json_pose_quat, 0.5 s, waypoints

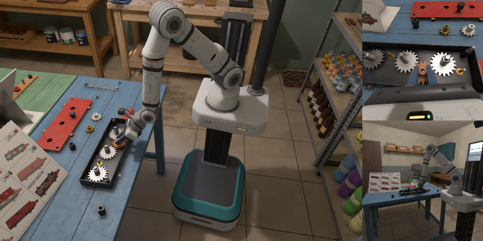R 362 -407 43, 18 -65 -74, -96 -27 1, 19. Base. Camera 1042 67 898, -70 -19 -68, -27 96 1
{"arm": {"position": [0.362, -0.407, 0.043], "rotation": [0.222, 0.744, -0.560, 0.289], "gripper": 0.019}, "base": [0.000, 0.000, 0.000]}

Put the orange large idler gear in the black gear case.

{"arm": {"position": [0.362, -0.408, 0.036], "gripper": 0.009}}
